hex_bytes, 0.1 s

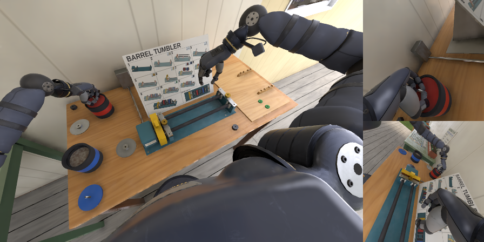R 109 345 405, 0 100 0, -99 0 -16, 17, tips 15 24 125, 16 69 126, 7 43 74, -9 40 66, -21 39 59. L -425 465 402, 0 100 1, -17 1 -99, 0, tips 18 -36 106, 19 -52 107, 6 -45 62, -10 -43 56, -22 -42 50. Base. Camera 1386, 0 85 52, 100 0 0

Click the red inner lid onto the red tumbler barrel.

800800800800800800D128008008008008008008008008008008008008008008007FB8087EE800800800FFE800800800800800800800800800800800800800800800800800800
